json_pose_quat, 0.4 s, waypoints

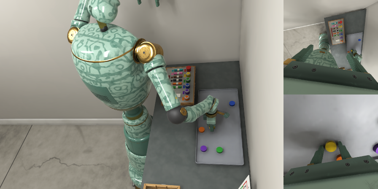R 113 -491 18, 0 1 -100, -93 -38 0, 46. L 345 -48 637, 0 0 -100, 0 -100 0, 110. Base. Camera -741 -918 1390, 48 51 -72, 53 -82 -23
{"right": {"position": [0.113, -0.491, 0.018], "rotation": [0.003, -0.830, 0.558, 0.002], "gripper": 0.046}, "left": {"position": [0.345, -0.048, 0.637], "rotation": [0.000, 1.000, 0.000, 0.000], "gripper": 0.110}, "base": [0.000, 0.000, 0.000]}

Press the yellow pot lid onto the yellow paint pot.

{"right": {"position": [0.113, -0.491, 0.017], "gripper": 0.023}}
